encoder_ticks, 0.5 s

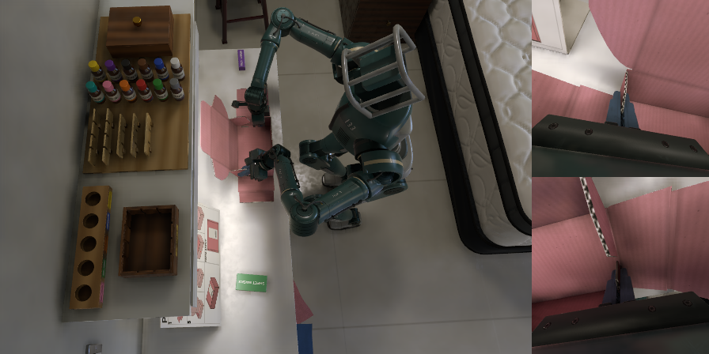R joints 102 32 -108 105 -78 78 -110, 416 -110 30, -9 0 -100, -1 -100 0, 2. L joints 107 33 -119 121 45 -69 103, 501 112 48, 69 0 -73, 0 -100 0, 2. Torso joints 260. Base. Camera 459 689 1514, -3 -35 -93, -100 6 1
3208,2415,819,3245,1158,2939,797,2,3262,2419,688,3425,2561,1264,3226,2,260,0,0,2048

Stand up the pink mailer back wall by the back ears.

3207,2416,820,3243,1160,2937,796,4,3266,2363,752,3130,3080,1281,2800,4,261,0,0,2048
